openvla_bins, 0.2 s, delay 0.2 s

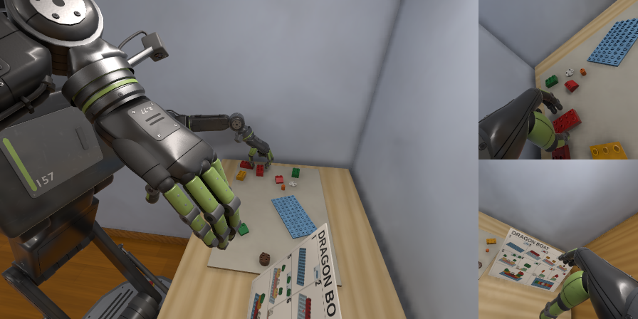R -62 61 297, 1 84 54, 91 22 -35, 96, tips 15 -12 123, 21 106 124, 4 106 125, -13 107 122, -28 104 102. L 93 23 1072, 0 85 53, -99 -6 9, 44, tips 15 -18 124, 24 -76 125, 6 -76 125, -10 -40 66, -21 -39 60. Base. Camera 648, -1 -84 -54

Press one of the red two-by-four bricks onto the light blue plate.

128 128 128 128 128 128 255 128 128 128 128 128 128 128 128 128 128 128 128 128 128 128 128 132 130 128 129 127 115 128 128 128 128 128 128 128 128 128 128 128 128 128 128 128 128 128 128
